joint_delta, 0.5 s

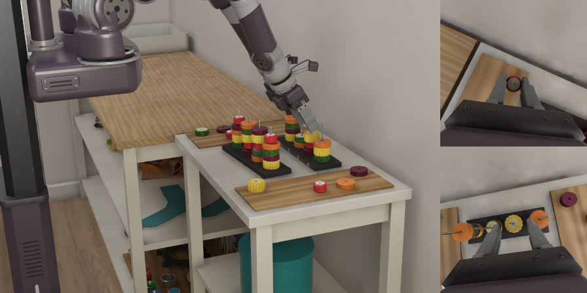R joints -20 60 25 69 -107 10 -56, 598 -34 104, 50 1 -86, 1 -100 0, 55. L joints -2 88 -9 69 -74 8 -92, 664 203 63, 49 13 -87, 25 -97 0, 31. Torso joints 906. Base. Camera -131 -1592 638, 28 90 -33, 95 -31 -4

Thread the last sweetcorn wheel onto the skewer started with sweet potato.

R517147841569357542700501 L442241656633266487718497 B500500500
